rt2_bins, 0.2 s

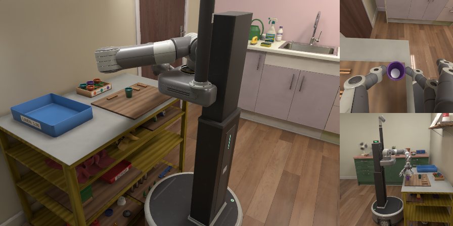R 397 -258 916, 1 -67 -74, -100 -2 1, 45, tips 0 -36 176, 30 108 170, 0 32 178, -30 108 170. Base. Camera -483 980 1433, 51 -73 -45, -82 -58 2

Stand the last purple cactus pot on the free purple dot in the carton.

0 151 138 147 128 128 152 204 128 127 128 128 126 129 128 128 128 128 126 129 128 128 128
